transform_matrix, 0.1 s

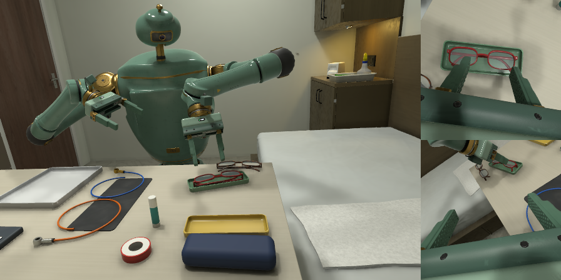R 457 -80 164, 34 83 -44, 88 -44 -16, 110. L 608 171 64, 59 12 -80, 10 -99 -7, 62. Camera 1278 195 318, -96 -2 -29, 0 100 -8
right matrix: 0.329 0.882 0.337 0.457 0.329 -0.442 0.835 -0.080 0.885 -0.164 -0.436 0.164; gripper: 0.110
left matrix: 0.804 0.104 0.585 0.608 0.041 -0.992 0.120 0.171 0.593 -0.073 -0.802 0.064; gripper: 0.062

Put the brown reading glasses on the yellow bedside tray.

right matrix: 0.329 0.882 0.338 0.457 0.330 -0.443 0.834 -0.080 0.885 -0.163 -0.437 0.164
left matrix: 0.805 -0.017 0.592 0.582 -0.055 -0.997 0.045 0.190 0.590 -0.069 -0.804 0.066
